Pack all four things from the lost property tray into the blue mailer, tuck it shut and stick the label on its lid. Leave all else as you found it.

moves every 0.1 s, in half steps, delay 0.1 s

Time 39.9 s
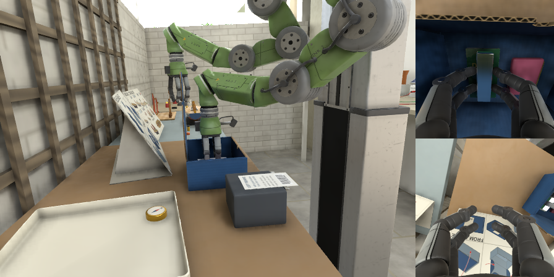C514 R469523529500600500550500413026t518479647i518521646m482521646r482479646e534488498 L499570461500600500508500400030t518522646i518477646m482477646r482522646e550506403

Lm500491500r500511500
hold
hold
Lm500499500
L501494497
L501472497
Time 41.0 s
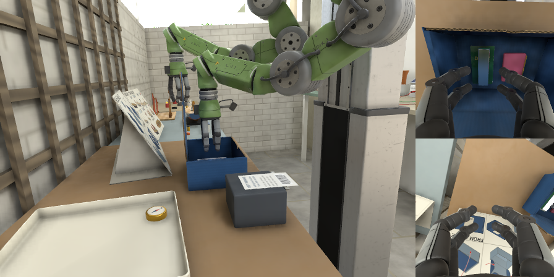C514 R469523529500600500550500413026t518479647i518521646m482521646r482479646e534488498 L500551458499600501508501400050t518533646i518467646m482468646r482533646e553499400

L524484371e564500429
L527496363e574506435
L527500363e578504447
Re500500500 L523502365e577510466
L513502366
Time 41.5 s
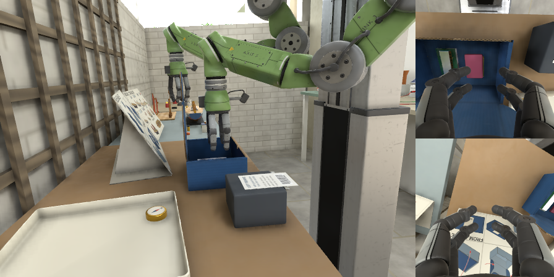C514 R469523528500600500549500413026t518479647i518521646m482521646r482479646e534488498 L506547425500600501508501400050t518533646i518467646m482468646r482533646e572500385

L502502363
L483502366
L464502372
L440502383497498499500
L419500394497496499500
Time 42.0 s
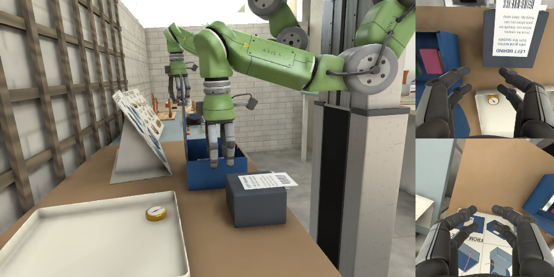C514 R469523529500600500550500413026t518479647i518521646m482521646r482479646e534488498 L502547391500600502508501400050t518533646i518467646m482468646r482533646e574503392

L401500408496494500500
L390500425496494502500
L384498457496492502500
L392500497498490501500
L427512550499490503500
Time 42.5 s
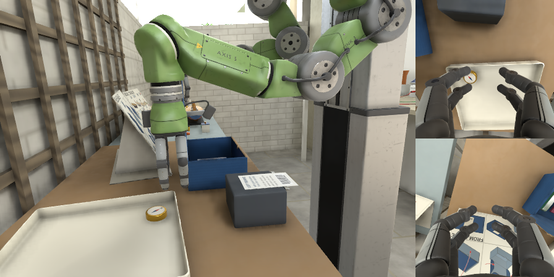C514 R468523528500600500550500413026t518479647i518521646m482521646r482479646e534488498 L474548373501600501514500401050t518533646i518467646m482468646r482533646e545502388

Re500498500 L467528583497492504500e481516515
L494546565
L501552527501498502500
L500536504
hold
